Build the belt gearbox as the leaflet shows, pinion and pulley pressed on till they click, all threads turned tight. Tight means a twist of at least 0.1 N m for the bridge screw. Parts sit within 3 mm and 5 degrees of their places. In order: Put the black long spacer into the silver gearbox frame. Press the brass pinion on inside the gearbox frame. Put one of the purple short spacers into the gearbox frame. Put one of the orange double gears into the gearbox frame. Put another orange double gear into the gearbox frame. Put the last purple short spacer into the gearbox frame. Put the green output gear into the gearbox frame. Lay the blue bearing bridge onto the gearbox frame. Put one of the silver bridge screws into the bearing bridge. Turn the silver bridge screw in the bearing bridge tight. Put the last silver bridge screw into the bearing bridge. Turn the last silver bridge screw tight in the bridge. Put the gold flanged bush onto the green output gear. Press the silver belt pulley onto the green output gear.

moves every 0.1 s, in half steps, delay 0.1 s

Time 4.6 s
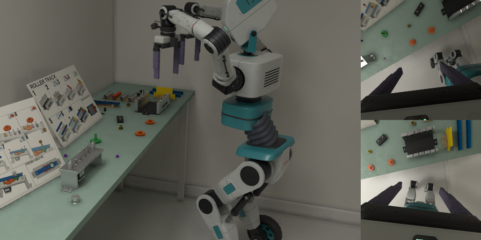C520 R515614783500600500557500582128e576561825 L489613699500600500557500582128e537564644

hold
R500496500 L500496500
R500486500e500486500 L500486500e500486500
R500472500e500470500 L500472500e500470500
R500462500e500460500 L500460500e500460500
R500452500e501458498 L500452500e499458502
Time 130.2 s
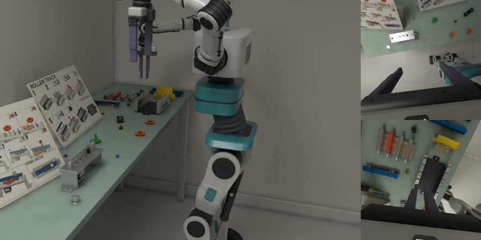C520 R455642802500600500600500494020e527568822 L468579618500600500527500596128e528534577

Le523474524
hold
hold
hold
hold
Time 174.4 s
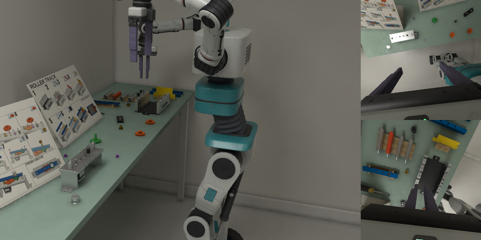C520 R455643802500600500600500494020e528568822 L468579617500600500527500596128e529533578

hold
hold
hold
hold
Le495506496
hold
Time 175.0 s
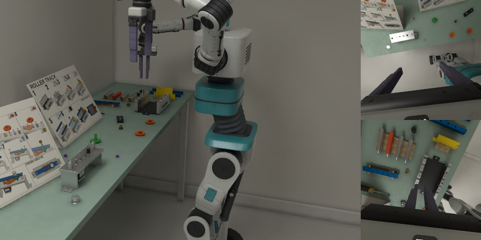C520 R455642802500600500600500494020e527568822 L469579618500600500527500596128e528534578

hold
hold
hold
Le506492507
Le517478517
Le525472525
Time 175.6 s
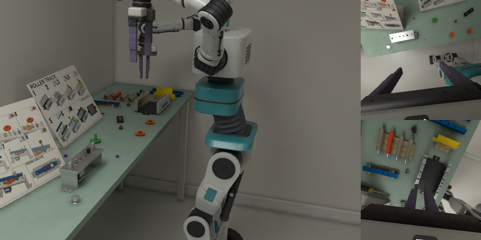C520 R455642802500600500600500494020e528568822 L468579617500600500527500596128e528534578

Le521478519
hold
hold
hold
hold
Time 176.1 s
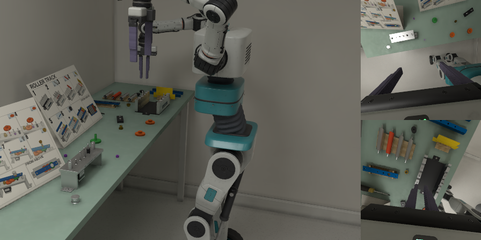C520 R455642802500600500600500494020e527568822 L468579617500600500527500596128e532529581

Le495506496
hold
hold
hold
hold
Le494506493
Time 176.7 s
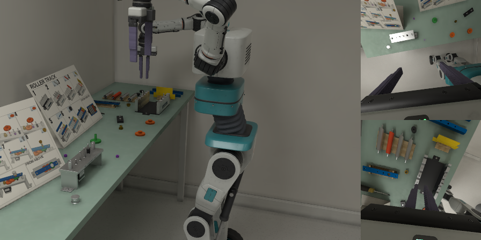C520 R455642802500600500600500494020e527568822 L468579618500600500527500596128e531530581

hold
Le494508493
hold
hold
hold
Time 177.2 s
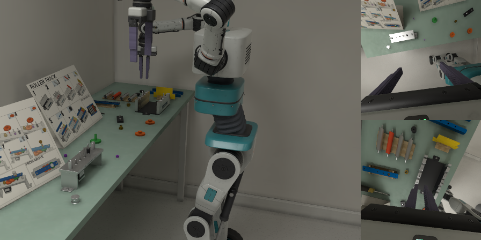C520 R455643802500600500600500494020e528568822 L469579618500600500527500596128e530532579

hold
Le493506495
hold
hold
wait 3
Le494508493
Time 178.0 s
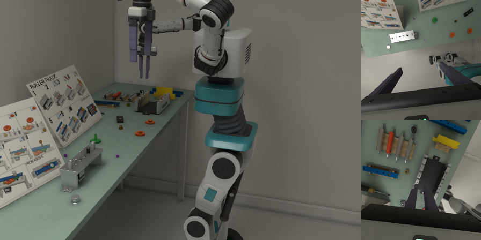C520 R455642802500600500600500494020e528568822 L468579618500600500527500596128e529532579

hold
hold
hold
hold
hold
Le493506495
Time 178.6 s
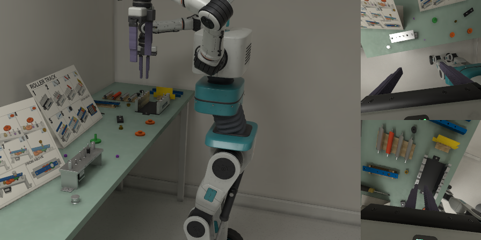C520 R455642802500600500600500494020e528568822 L469579618500600500527500596128e529533578

hold
hold
hold
hold
Le505494504
Le516480515
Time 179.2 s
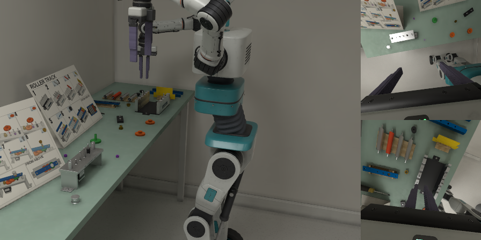C520 R455642802500600500600500494020e528568822 L468579618500600500527500596128e528534577

Le525472525
Le520478521
hold
hold
hold
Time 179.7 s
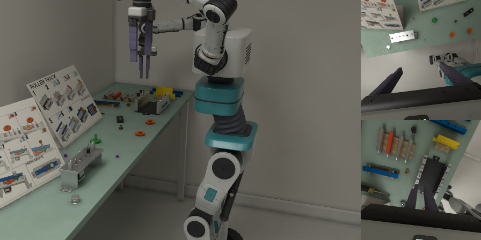C520 R455642802500600500600500494020e528568822 L469579618500600500527500596128e532529581

hold
hold
Le494508493
hold
hold
hold
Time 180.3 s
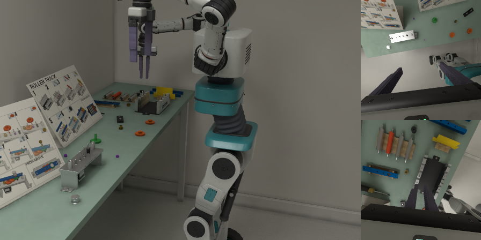C520 R455642802500600500600500494020e528568822 L468579618500600500527500596128e531530581

hold
hold
Le492508493
hold
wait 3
Le495504496
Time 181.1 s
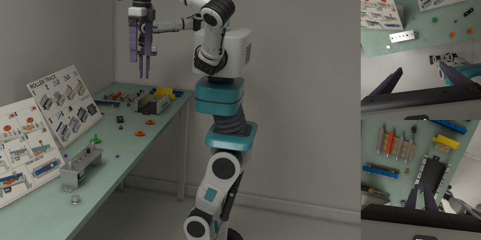C520 R455642802500600500600500494020e528568822 L469579618500600500527500596128e530531580

hold
hold
Le495506496
hold
hold
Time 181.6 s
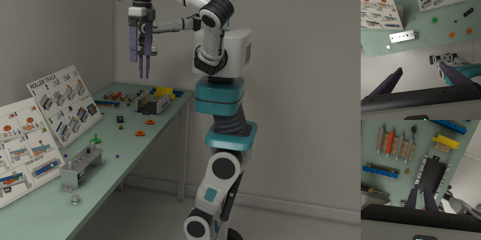C520 R455643802500600500600500494020e527568822 L469579618500600500527500596128e529532579

hold
hold
hold
Le493506495
hold
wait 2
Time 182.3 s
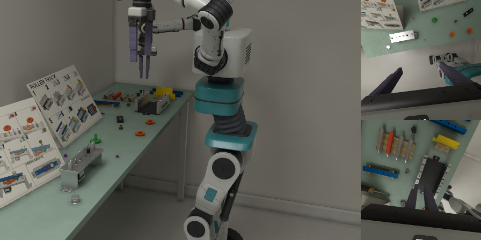C520 R455642802500600500600500494020e528568822 L469579617500600500527500596128e528534578

hold
Le495506496
hold
hold
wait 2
Le516482515
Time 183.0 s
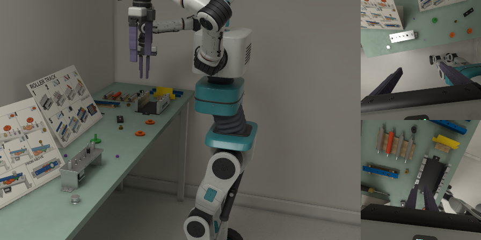C520 R455642802500600500600500494020e528568822 L469579618500600500527500596128e528534577

Le527468525
Le524474522
hold
hold
hold
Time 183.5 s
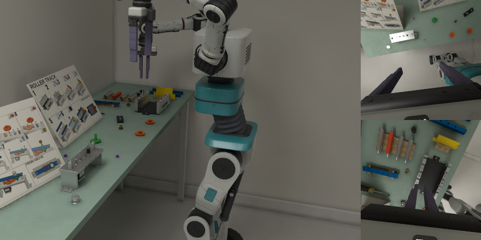C520 R455642802500600500600500494020e528568822 L469579618500600500527500596128e532529581

hold
hold
Le494508493
hold
hold
hold
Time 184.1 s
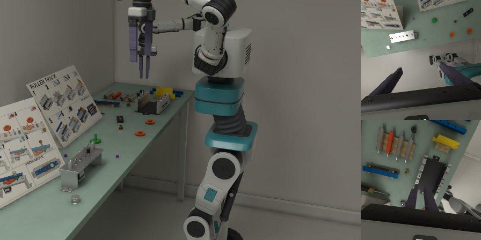C520 R455642802500600500600500494020e528568822 L468579618500600500527500596128e531530581

hold
hold
Le492508493
hold
hold
hold
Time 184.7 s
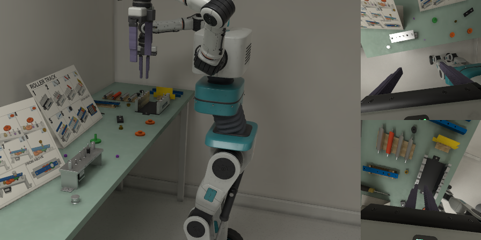C520 R455642802500600500600500494020e528568822 L469579618500600500527500596128e530531580

hold
hold
Le492508493
hold
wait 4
Le494508493
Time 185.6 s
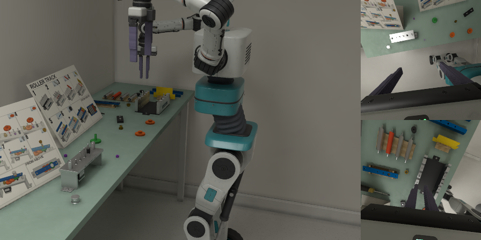C520 R455642802500600500600500494020e527568822 L468579618500600500527500596128e529532579

hold
hold
hold
hold
hold
Le493506495
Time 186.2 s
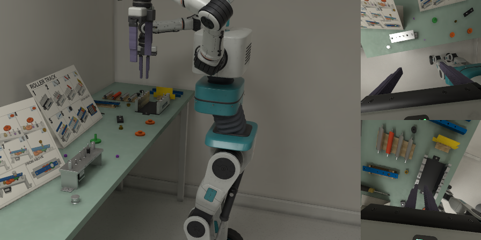C520 R455642802500600500600500494020e528568822 L469579618500600500527500596128e528533578

hold
hold
hold
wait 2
Le514484514
Le527470525
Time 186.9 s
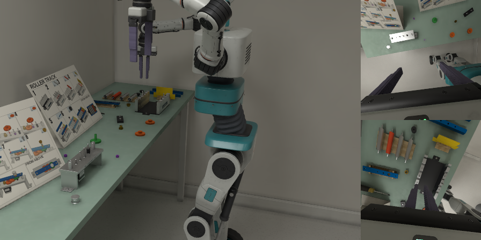C520 R455642802500600500600500494020e527568822 L468579618500600500527500596128e528534577

Le523472524
hold
hold
hold
hold
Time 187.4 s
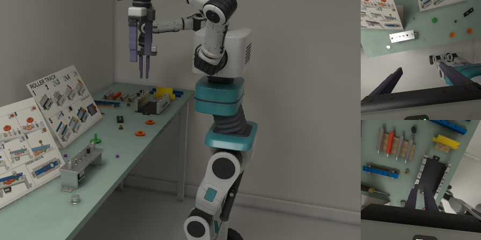C520 R455642802500600500600500494020e527568822 L468579617500600500527500596128e532529581

Le496506494
hold
hold
hold
Le494508493
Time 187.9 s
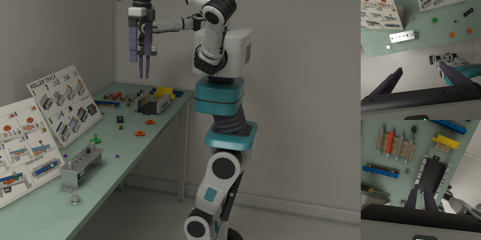C520 R455642802500600500600500494020e527568822 L468579617500600500527500596128e531530581

hold
hold
hold
hold
Le494506493
hold
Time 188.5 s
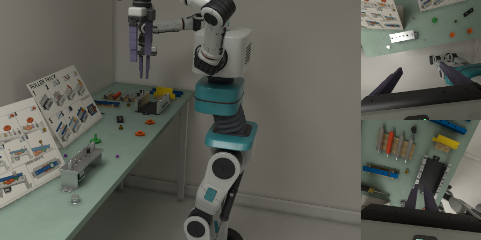C520 R455642802500600500600500494020e528568822 L469579618500600500527500596128e531531580

Le493508495
hold
hold
hold
hold
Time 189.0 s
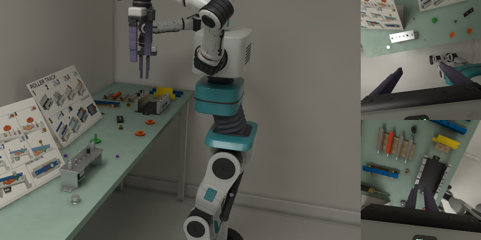C520 R455642802500600500600500494020e528568822 L468579618500600500527500596128e529533579

hold
hold
Le494506493
hold
hold
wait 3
